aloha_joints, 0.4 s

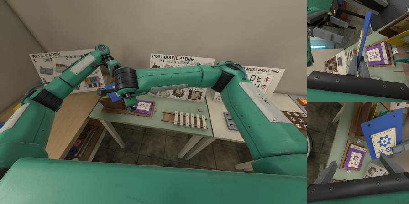R joints 87 3 -85 112 -119 91 -10, 467 151 1001, 42 22 -88, 79 39 48, 110. L joints 69 39 -59 73 127 -109 2, 588 208 1004, -59 -60 -54, 35 41 -84, 5. Torso joints 605. Camera 133 7 1391, 64 4 -77, 6 -100 0
[1.197, 0.675, -1.029, 1.280, 2.224, -1.910, 0.043, 0.04, 1.526, 0.055, -1.479, 1.946, -2.072, 1.581, -0.175, 1.00, 0.605]

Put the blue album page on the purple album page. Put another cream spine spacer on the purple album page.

[1.137, 0.623, -1.043, 1.420, 2.252, -1.875, -0.021, 0.00, 1.532, 0.058, -1.491, 1.977, -2.104, 1.567, -0.191, 1.00, 0.605]
